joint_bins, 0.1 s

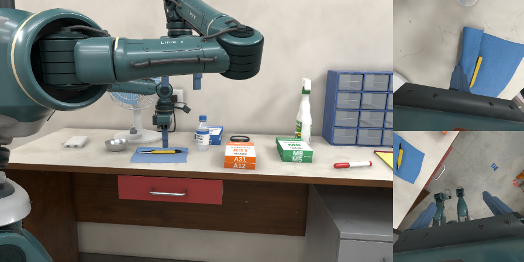R joints 92 43 -63 114 -76 115 -105, 379 -172 395, 0 0 -100, 0 -100 0, 110. L joints 76 17 -86 55 79 -82 -9, 590 133 133, 0 -1 -100, -73 -68 0, 0. Torso joints 375. Base. Camera -247 -827 469, 71 67 -22, 69 -72 1

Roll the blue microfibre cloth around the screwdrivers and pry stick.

128 128 128 128 128 128 128 255 128 127 129 122 128 128 123 0 128 128 128 128
